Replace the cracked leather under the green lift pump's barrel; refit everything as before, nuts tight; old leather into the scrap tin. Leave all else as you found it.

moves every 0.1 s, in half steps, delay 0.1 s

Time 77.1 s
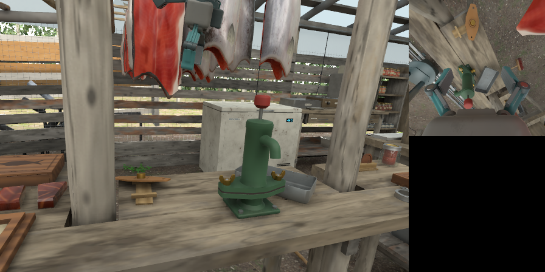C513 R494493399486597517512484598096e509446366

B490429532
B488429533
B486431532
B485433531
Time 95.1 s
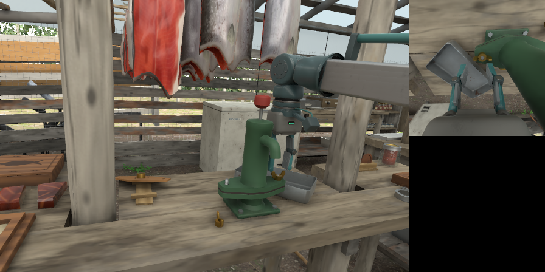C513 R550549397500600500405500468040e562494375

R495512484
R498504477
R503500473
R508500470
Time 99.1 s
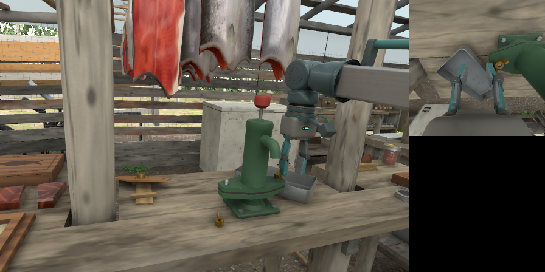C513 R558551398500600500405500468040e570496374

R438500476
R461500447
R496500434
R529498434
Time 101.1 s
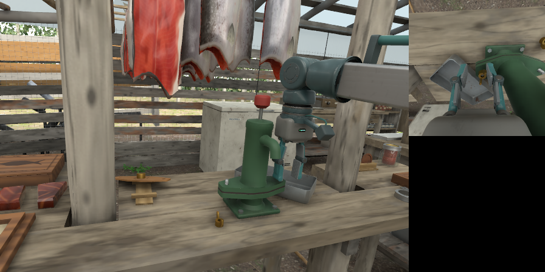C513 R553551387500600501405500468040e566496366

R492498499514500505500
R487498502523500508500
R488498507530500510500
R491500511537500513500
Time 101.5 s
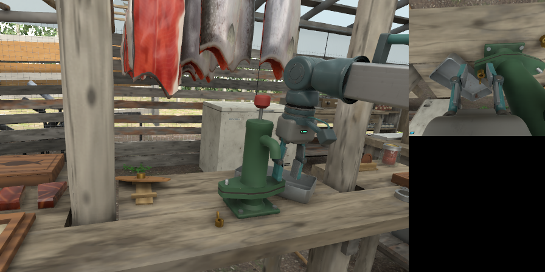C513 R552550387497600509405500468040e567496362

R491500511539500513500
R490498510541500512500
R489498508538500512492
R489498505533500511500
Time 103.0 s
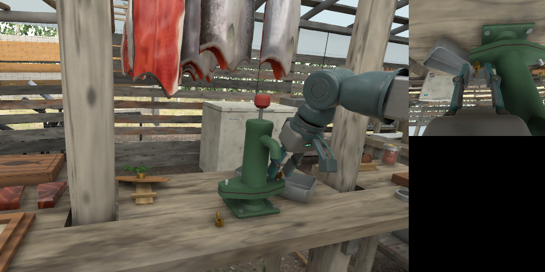C513 R549550390485588545405500468032e571501344

hold
hold
hold
R500490500500500500493
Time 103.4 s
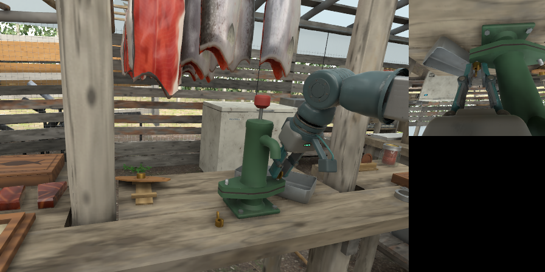C513 R549550390485588545405500468017e571501344

R502472499
R510466490
R527478476
R543510461
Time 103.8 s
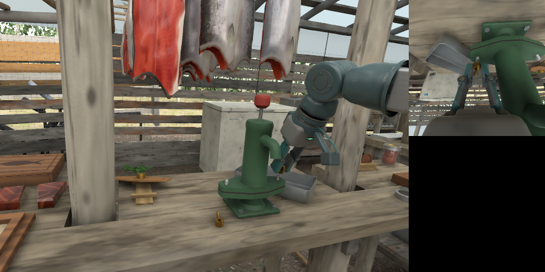C513 R550546389485588545405500468017e572498343

R556550452500498500500
R553582457
R539600472500500500500
R522594486
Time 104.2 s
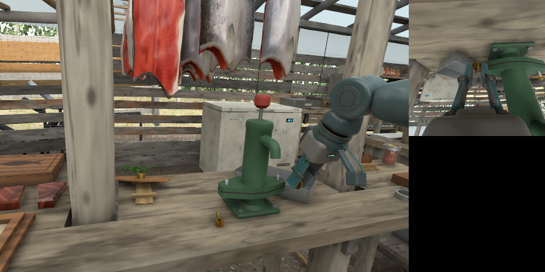C513 R559555382484588545405500467017e580504336

R509576496
R503548498
R500524500
R500506500500500500519
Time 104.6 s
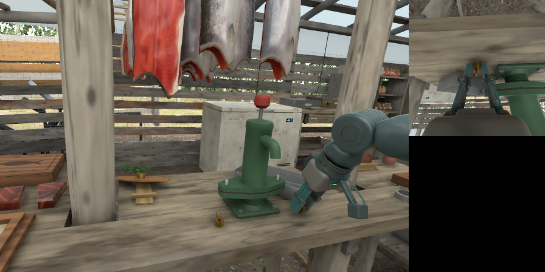C513 R561568381485588545405500468017e582516334

hold
R500500500
hold
hold
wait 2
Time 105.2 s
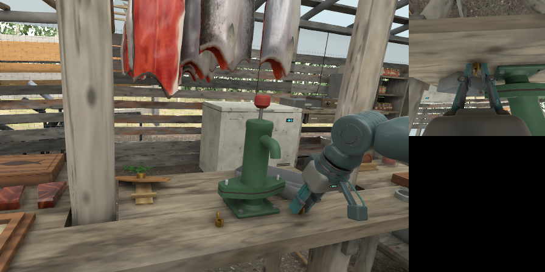C513 R561568381485588545405500468020e582516334

hold
hold
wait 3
R500480500
R500458500500498500500
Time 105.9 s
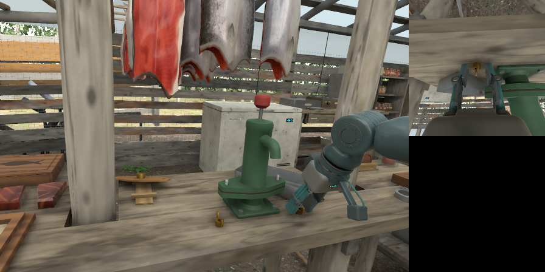C513 R561568381485588545405500468036e582516334

R496434501500486500500
R491422504500468500500
R484420509500450500500
R479426513500438500540
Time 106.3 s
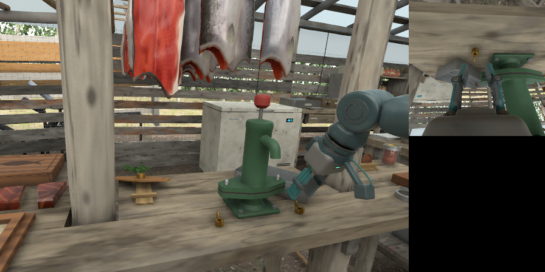C513 R560556381480588543409500458036e583508335

R476432515501432502540
R475434516501430502540
R475436516501428502540
R473438514501428502537
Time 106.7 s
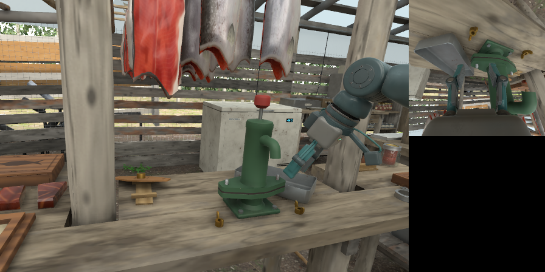C513 R556544383464588532434500425058e587498342

R473440514501428502500
R473440514501428502500
R473440514501428502500
R472440516501428502500
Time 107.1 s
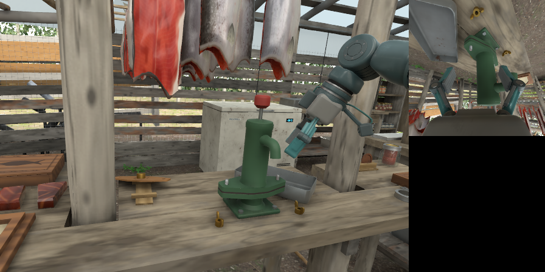C513 R551533386454588514472500404088e588489354

R469442512500430503500
R467444512500432503500
R463454507498440501500
R457466502500450500500
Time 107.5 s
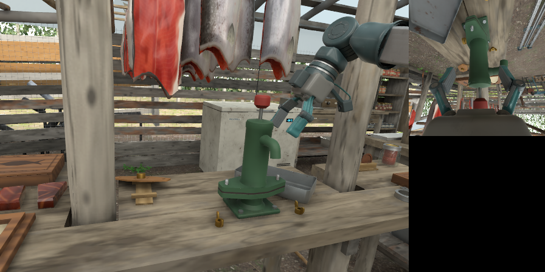C513 R546523388451587494513500401088e584480368

R446488490500468500500
R438506483
R443516482
R455516486
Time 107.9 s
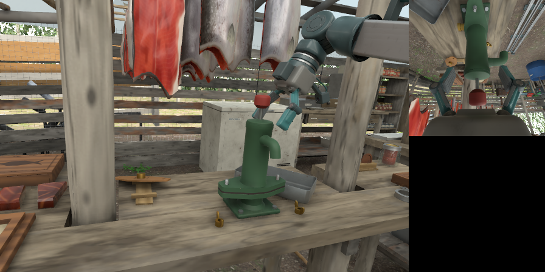C513 R536521387453587485532500405088e575476374

R471510491
hold
hold
hold
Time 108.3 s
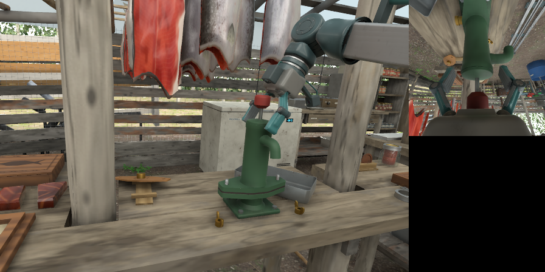C513 R531523385453587485531500405088e570478372

R500500500500498500460
R500500500500498500460
R500500500500500500460
R500500500500500500460
R500500500500500500460
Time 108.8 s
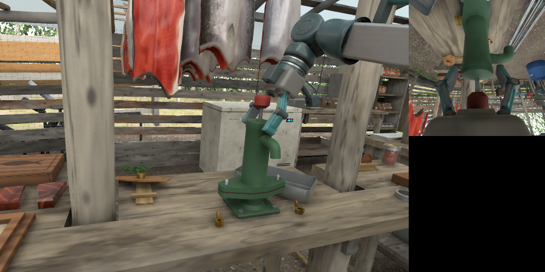C513 R531523385453587484532500405073e570478372

R500500500500500500460
R501500502500500500490
R500500500500500500490
R500498500500500500490
R500486500
R500470500
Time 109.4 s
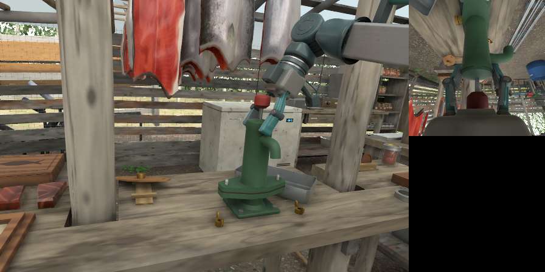C513 R531523385453587484532500405060e570478372

R500454500
R500440497
R495432496
R480440493
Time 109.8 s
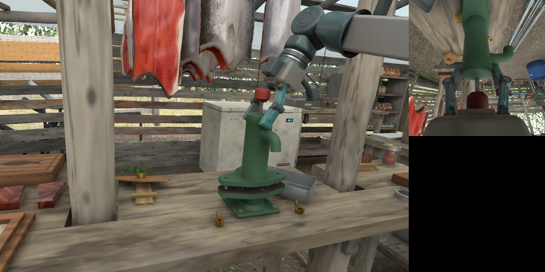C513 R531518385454587484532500405060e569474372

R457454485
R435468476498500501500
R420482472
R412488468
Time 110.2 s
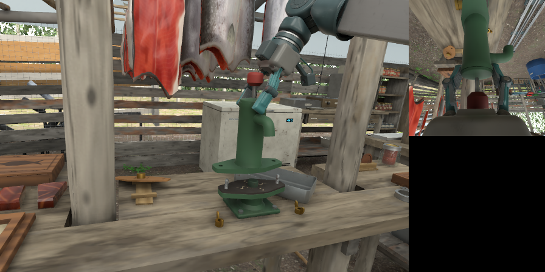C513 R525511383454587484532500405060e563467371

R412494468
R412496468
R410502469
R413506469497502500500
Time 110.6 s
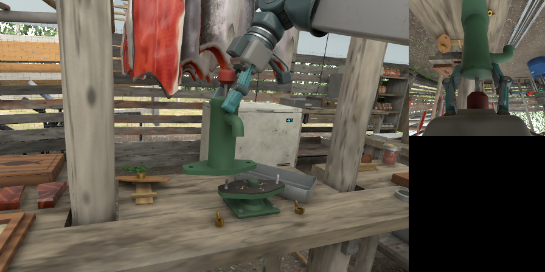C513 R508511378453587484532500405060e549467367

R419518470
R428530473
R446546480
R463560487
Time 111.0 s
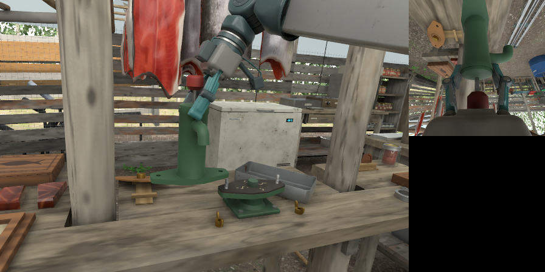C513 R493516372453587484531499405060e536471363

R484566495
R499564498
R507552500
R510538500499500498500
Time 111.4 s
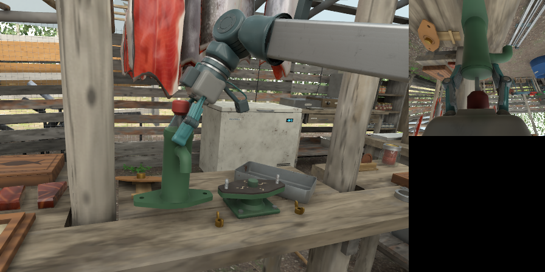C513 R488528371453587484531499405060e531482362

R507526500
R504518499
R504510499
hold
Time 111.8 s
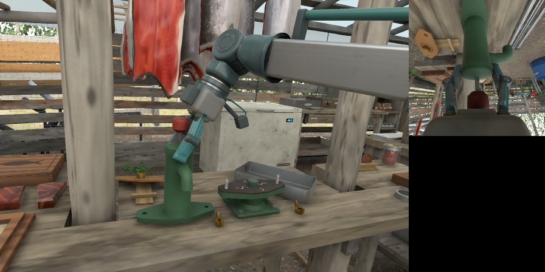C513 R489536371454587483531498405060e532489362

hold
R502502499500500500520
hold
hold
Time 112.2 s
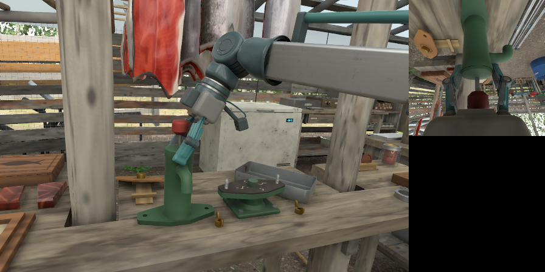C513 R489537371453587483531498405060e532490362

hold
hold
hold
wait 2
R519494506
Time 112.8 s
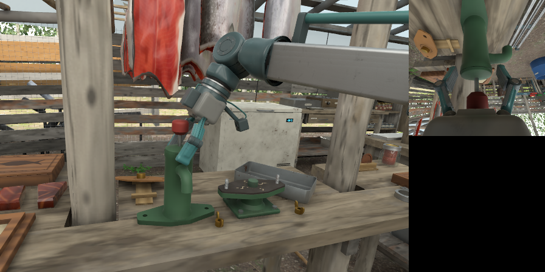C513 R489537371453587483531498405080e532490362

R538488512
R559482519
R571484523500500500462
R591496530500500497500
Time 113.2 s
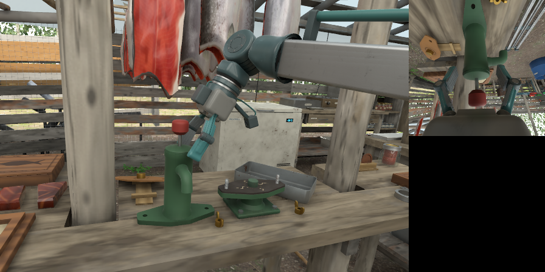C513 R496535373453587483531498405080e536489363

R608512535502498496500
R624530541
R626542544504500495500
R621550540504500495500
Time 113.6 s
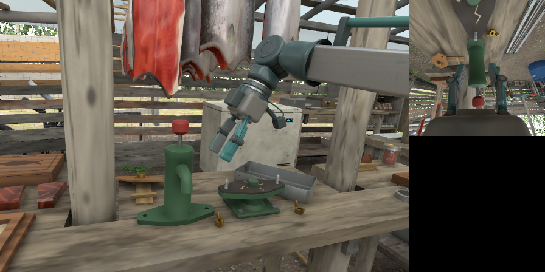C513 R515537379455588484532499405043e552489367

R605554535504500495500
R577558523
R549560516
R523552508502500499500
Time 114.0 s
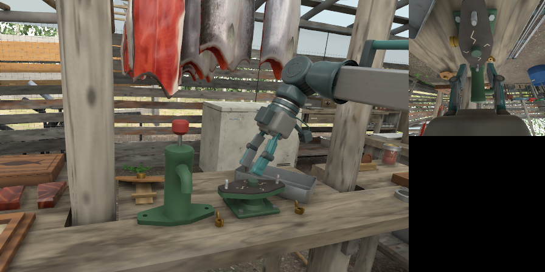C513 R532547385457589485532500405042e567497371

R508544504
R500526500
R500512500
hold
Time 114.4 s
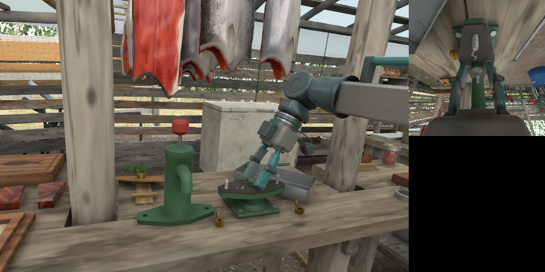C513 R534554386457589486532500405042e570504372

hold
hold
R500500500500500500474
hold
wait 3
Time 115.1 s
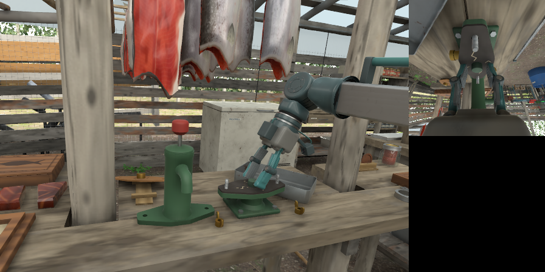C513 R534554386457589486532500405037e570504372

hold
hold
hold
R500492500500500500492
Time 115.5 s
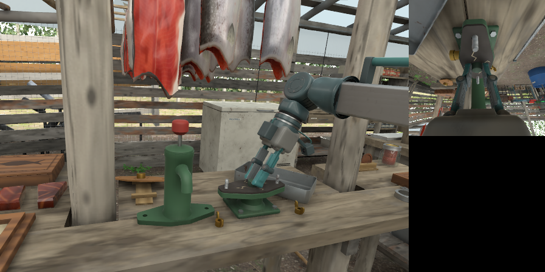C513 R534554386457589486532500405022e570504372

R500476500
R500460500
R500450500
R505450506500506500504
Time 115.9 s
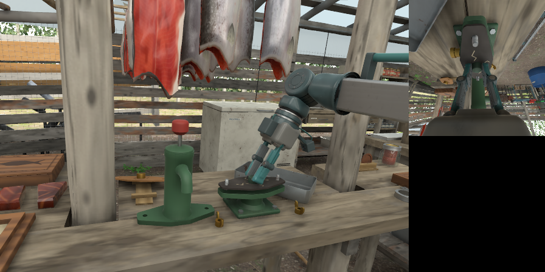C513 R534551386457589486532500405021e570501372

R514456519500516500500
R530466538500532500500
R544482557500550500500
R555498572500562500500
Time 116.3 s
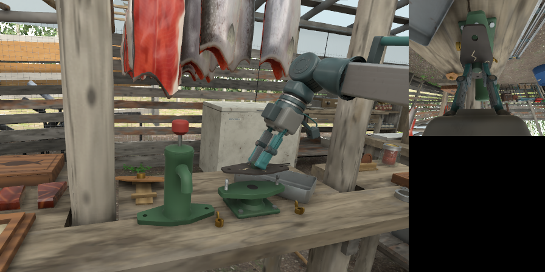C513 R536543389456589490524500403021e572494373

R561508580500568500500
R563514580500570500500
R563520580500572500500
R560526575500568500500
